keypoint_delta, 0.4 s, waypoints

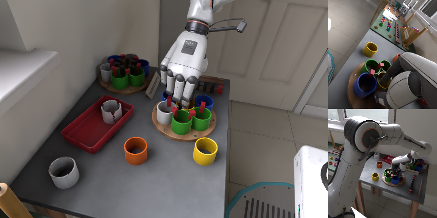R 91 446 533, 1 100 0, -40 0 -92, 4, tips 21 48 176, 22 85 178, 9 62 106, -14 57 94, -30 56 84. Base. Camera 493, 3 67 74, 100 -5 0

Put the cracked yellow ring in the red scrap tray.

R500499500498501496501501504t500505500i501494500m500500500r500500500l500500499 B500500500
